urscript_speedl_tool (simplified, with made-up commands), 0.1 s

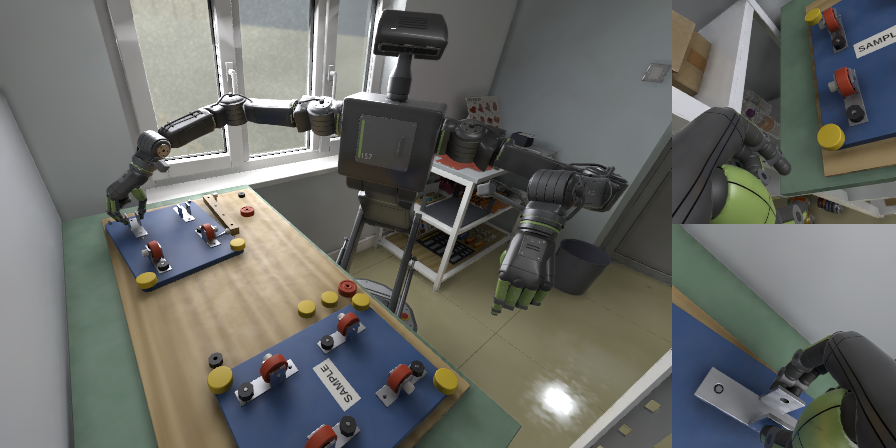R -558 492 765, -1 100 -1, -72 -1 -70, 24, tips 15 27 124, 23 65 125, 7 66 125, -10 43 56, -22 42 51. L 329 389 401, 0 100 0, 52 0 85, 14, tips 15 -26 124, 15 -67 125, 6 -43 74, -9 -40 66, -21 -39 59. Base. Camera 565, 4 52 85, 100 -8 0

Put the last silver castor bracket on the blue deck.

right: speedl(in_tool([0.003, 0.002, 0.043, -0.03, 0.01, 0.00]), a=5)
right: rq_move(232)
right: set_thumb([0.000, 0.000, 0.000])
right: set_index([0.000, 0.000, 0.000])
right: set_middle([0.000, 0.000, 0.000])
right: set_ring([0.000, 0.000, 0.000])
right: set_little([0.000, 0.000, 0.000])
left: speedl(in_tool([0.000, 0.000, 0.000, 0.00, 0.00, 0.00]), a=5)
left: rq_move(217)
left: set_thumb([0.000, 0.000, 0.000])
left: set_index([0.000, 0.000, 0.000])
left: set_middle([0.000, 0.000, 0.000])
left: set_ring([0.000, 0.000, 0.000])
left: set_little([0.000, 0.000, 0.000])
set_base([0.000, 0.000, 0.00])
